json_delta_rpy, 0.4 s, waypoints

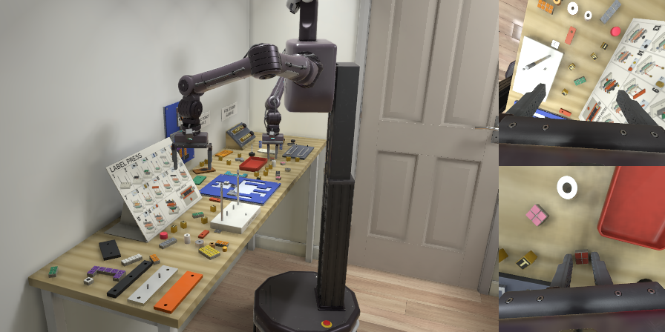R 175 -380 22, 0 0 -100, 100 0 0, 28. L 474 373 232, 0 0 -100, 100 0 0, 110. Base. Camera 224 1854 766, 3 -94 -34, -100 -3 1

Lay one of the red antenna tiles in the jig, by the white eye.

{"right": {"position": {"x": -0.2, "y": 0.4, "z": -2.6}, "rotation": {"roll": 0.0, "pitch": 0.3, "yaw": -0.7}, "grip": 0.10}, "left": {"position": {"x": 0.0, "y": 0.9, "z": -0.3}, "rotation": {"roll": 0.0, "pitch": 0.0, "yaw": -0.1}}, "base": {"forward": 0.2, "left": -0.3, "turn_left": 0.0}}
